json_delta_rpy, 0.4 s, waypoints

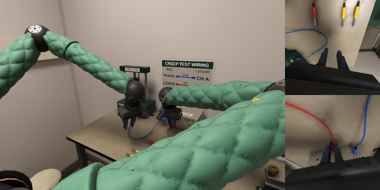R 804 -290 929, 34 -4 -94, 12 99 0, 13. L 623 -119 987, 17 31 -94, -88 47 0, 29. Base. Camera 23 -505 1388, 84 42 -33, 44 -90 -4

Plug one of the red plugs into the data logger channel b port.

{"right": {"position": {"x": -0.2, "y": 1.3, "z": 0.4}, "rotation": {"roll": 0.1, "pitch": -0.1, "yaw": 0.0}, "grip": 0.00}, "left": {"position": {"x": -13.8, "y": -4.1, "z": 0.7}, "rotation": {"roll": 0.1, "pitch": 0.0, "yaw": 4.0}}, "base": {"forward": 0.1, "left": -0.1, "turn_left": 0.0}}
